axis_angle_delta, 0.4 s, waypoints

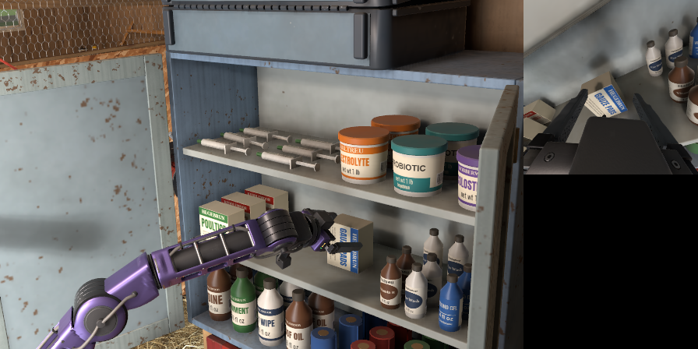R 745 -288 123, 94 6 -33, -13 -85 -51, 80. Camera -307 -1070 671, 68 66 -30, 69 -72 -4

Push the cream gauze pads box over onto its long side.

position: 5.5 1.3 -1.1; rotation: 0.18 -0.98 -0.02 8.9
